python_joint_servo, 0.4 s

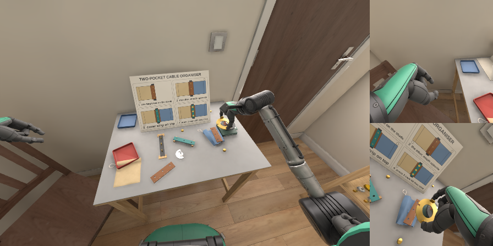R joints 27 30 -13 110 28 -82 14, 544 -226 130, 3 0 -100, 99 14 3, 43, tips 16 7 124, 15 86 125, 7 45 62, -10 43 56, -22 42 51. L joints -19 51 45 114 65 -67 33, 438 486 200, 25 -37 -89, -86 -50 -3, 11, tips 15 -28 125, 15 -65 126, 7 -44 74, -10 -40 66, -21 -39 59. Torso joints 249. Base. Camera 137 -5 544, 70 -5 -71, -6 -100 1
right.servo_j([0.473, 0.531, -0.231, 1.926, 0.493, -1.435, 0.250])
right.gripper.move(0.043)
right.move_thumb(0.016, 0.007, 0.124)
right.move_index(0.015, 0.086, 0.125)
right.move_middle(0.007, 0.045, 0.062)
right.move_ring(-0.010, 0.043, 0.056)
right.move_little(-0.022, 0.042, 0.051)
left.servo_j([-0.330, 0.885, 0.780, 1.986, 1.138, -1.175, 0.576])
left.gripper.move(0.011)
left.move_thumb(0.015, -0.028, 0.125)
left.move_index(0.015, -0.065, 0.126)
left.move_middle(0.007, -0.044, 0.074)
left.move_ring(-0.010, -0.040, 0.066)
left.move_little(-0.021, -0.039, 0.059)
torso.move(0.249)
base.move(0.000, 0.000, 0.000)

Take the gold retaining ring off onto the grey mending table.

right.servo_j([0.330, 0.486, -0.349, 2.186, 0.325, -1.529, 0.430])
right.gripper.move(0.029)
right.move_thumb(0.016, 0.030, 0.122)
right.move_index(0.016, 0.063, 0.123)
left.move_middle(0.006, -0.044, 0.074)
